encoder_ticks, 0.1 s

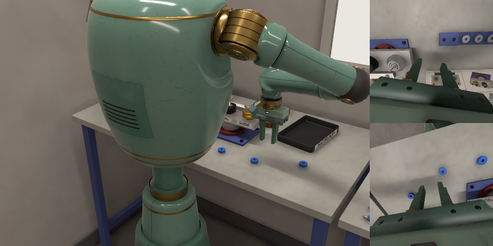R joints 53 50 -90 122 81 -94 104, 297 -196 111, 0 0 -100, 0 100 0, 32. L joints 67 49 -89 106 97 -93 72, 406 233 161, 0 0 -100, 25 97 0, 46. Torso joints 500. Base. Camera -816 -722 798, 70 55 -46, 61 -79 -3
2654,2613,1022,3431,2973,976,3229,32,2814,2608,1036,3255,3154,991,2871,46,500,0,0,2048

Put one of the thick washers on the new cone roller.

2654,2612,1022,3432,2974,975,3231,32,2768,2677,1051,3239,3119,1049,2702,46,500,0,0,2048
